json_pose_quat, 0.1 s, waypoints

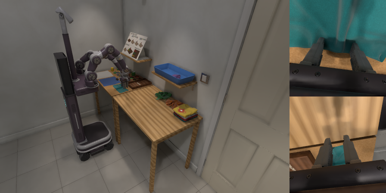R 423 -198 123, 1 10 -99, -100 1 -1, 27. L 497 14 14, 0 0 -100, 1 100 0, 58. Base. Camera -309 -1673 951, 48 72 -50, 83 -55 2
{"right": {"position": [0.423, -0.198, 0.123], "rotation": [0.040, -0.703, 0.710, 0.032], "gripper": 0.027}, "left": {"position": [0.497, 0.014, 0.014], "rotation": [0.002, 0.005, 1.000, 0.001], "gripper": 0.058}, "base": [0.000, 0.000, 0.000]}

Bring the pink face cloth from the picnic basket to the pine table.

{"right": {"rotation": [0.038, -0.703, 0.710, 0.032]}, "left": {"position": [0.497, 0.012, 0.011], "rotation": [0.000, 0.003, 1.000, 0.000], "gripper": 0.063}}
